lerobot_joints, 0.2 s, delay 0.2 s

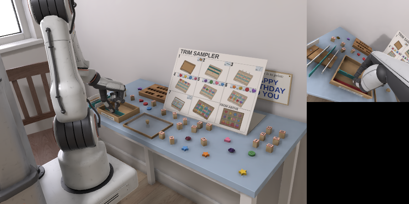R joints -54 2 134 -73 47 98, 421 294 32, 4 0 -100, 99 -16 4, 0, tips 22 55 176, 24 76 178, 9 64 89, -14 61 79, -31 60 72. Torso joints 418. Base. Camera -289 -693 623, 63 64 -43, 68 -73 -8
{"j1.pos": -53.7, "j2.pos": 2.5, "j3.pos": 134.3, "j4.pos": -72.7, "j5.pos": 46.5, "j6.pos": 98.0, "grip.pos": 0, "thumb_x.pos": 21.6, "thumb_y.pos": 54.9, "thumb_z.pos": 175.8, "index_x.pos": 23.8, "index_y.pos": 75.8, "index_z.pos": 178.1, "middle_x.pos": 9.4, "middle_y.pos": 63.9, "middle_z.pos": 88.6, "ring_x.pos": -14.3, "ring_y.pos": 60.7, "ring_z.pos": 79.2, "little_x.pos": -31.3, "little_y.pos": 59.6, "little_z.pos": 72.1, "t1.pos": 417.9, "forward.pos": 0.0, "left.pos": 0.0, "turn_left.pos": 0.0}

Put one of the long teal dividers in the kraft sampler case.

{"j1.pos": -53.8, "j2.pos": 0.8, "j3.pos": 133.7, "j4.pos": -70.8, "j5.pos": 48.0, "j6.pos": 94.6, "grip.pos": 0, "thumb_x.pos": 21.9, "thumb_y.pos": 55.0, "thumb_z.pos": 175.6, "index_x.pos": 23.8, "index_y.pos": 75.8, "index_z.pos": 177.9, "middle_x.pos": 9.4, "middle_y.pos": 63.9, "middle_z.pos": 88.5, "ring_x.pos": -14.9, "ring_y.pos": 60.5, "ring_z.pos": 79.6, "little_x.pos": -30.6, "little_y.pos": 59.5, "little_z.pos": 72.1, "t1.pos": 417.9, "forward.pos": 0.2, "left.pos": 0.1, "turn_left.pos": 0.0}
